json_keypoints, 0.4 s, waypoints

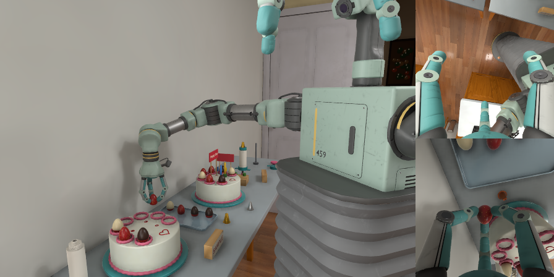R 493 -486 116, 0 0 -100, -11 99 0, 26, tips 0 -21 146, 19 10 146, -18 10 146. L 382 244 582, 0 0 -100, 0 -100 0, 142, tips 0 82 147, 71 -41 147, -71 -41 147. Base. Camera 580 512 522, -29 -94 -18, -95 30 -2
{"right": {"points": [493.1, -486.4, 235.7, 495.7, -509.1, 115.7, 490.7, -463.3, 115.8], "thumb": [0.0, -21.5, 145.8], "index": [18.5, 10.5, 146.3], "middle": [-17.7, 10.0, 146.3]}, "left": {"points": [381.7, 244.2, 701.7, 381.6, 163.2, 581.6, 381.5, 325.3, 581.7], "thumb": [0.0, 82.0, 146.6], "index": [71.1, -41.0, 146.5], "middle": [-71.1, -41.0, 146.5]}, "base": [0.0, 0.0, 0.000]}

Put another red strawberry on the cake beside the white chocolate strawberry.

{"right": {"points": [559.8, -403.7, 267.9, 560.9, -418.9, 147.8, 558.3, -387.8, 147.9], "thumb": [0.0, -17.6, 144.3], "index": [12.9, 7.1, 143.6], "middle": [-12.8, 7.2, 144.0]}, "left": {"points": [381.4, 243.8, 701.9, 381.2, 162.8, 581.8, 381.2, 324.9, 581.9]}, "base": [0.1, 0.1, 0.000]}
